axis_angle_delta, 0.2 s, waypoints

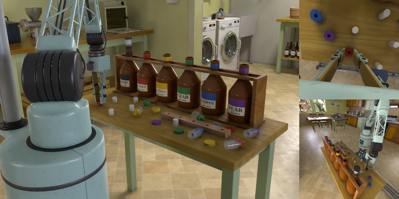R 612 582 44, 0 0 -100, 0 -100 0, 33. Camera -404 -779 586, 68 66 -32, 69 -73 -3

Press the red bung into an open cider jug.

position: 0.1 0.0 0.4; rotation: 0.55 -0.83 -0.02 0.1; gripper: 0.1
